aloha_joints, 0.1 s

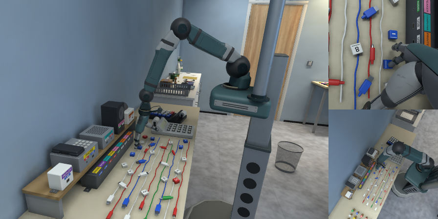R joints -30 55 105 15 -34, 441 214 862, -20 -51 -84, 39 74 -54, 96, tips 20 -13 123, 26 139 102, 5 111 126. Torso joints 776. Base. Camera -61 1110 1373, 40 -86 -32, -90 -43 5
[-0.527, 0.968, 1.836, 0.254, -0.597, 1.00, 0.020, -0.013, 0.123, 0.026, 0.139, 0.102, 0.005, 0.111, 0.126, 0.776, 0.000, 0.000, 0.000]

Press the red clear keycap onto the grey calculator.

[-0.516, 0.962, 1.828, 0.293, -0.608, 1.00, 0.020, -0.013, 0.123, 0.026, 0.139, 0.102, 0.003, 0.122, 0.121, 0.776, 0.000, 0.000, 0.000]
